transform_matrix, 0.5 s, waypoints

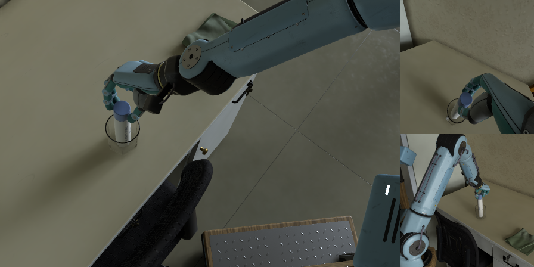R 495 534 919, -20 22 -96, 69 72 2, 30, tips 17 24 124, 24 70 125, 6 69 125, -10 43 56, -22 42 51. Camera 90 551 1750, 37 -18 -91, -13 -98 14
matrix: -0.696 0.690 -0.198 0.495 0.655 0.723 0.220 0.534 0.295 0.023 -0.955 0.919; gripper: 0.030; thumb: 0.017 0.024 0.124; index: 0.024 0.070 0.125; middle: 0.006 0.069 0.125; ring: -0.010 0.043 0.056; little: -0.022 0.042 0.051

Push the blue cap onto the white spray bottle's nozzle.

matrix: -0.696 0.690 -0.198 0.496 0.654 0.723 0.220 0.534 0.295 0.024 -0.955 0.922; gripper: 0.041; thumb: 0.015 0.018 0.124; index: 0.024 0.077 0.125; middle: 0.006 0.076 0.126; ring: -0.010 0.041 0.063; little: -0.021 0.040 0.057
